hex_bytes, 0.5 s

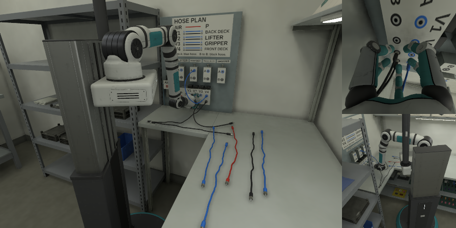R 179 426 1324, 63 20 75, 67 -62 -40, 45, tips 0 -30 146, 28 -10 146, 18 25 146, -18 24 147, -30 -9 147. Base. Camera 530, -1 37 93, 100 2 0

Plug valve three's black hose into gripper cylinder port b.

8577226418D479C7D0B75800800800800800800800800800800800800800800800800800800
